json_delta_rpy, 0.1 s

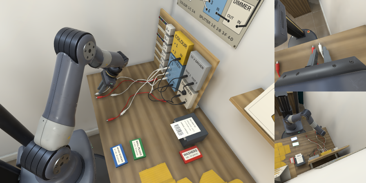R 282 370 34, -57 0 -82, 0 100 0, 20. Base. Camera 267 -258 719, 24 61 -76, 94 -33 2

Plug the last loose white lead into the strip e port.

{"arm": {"position": {"x": -1.8, "y": 0.6, "z": -4.5}}}
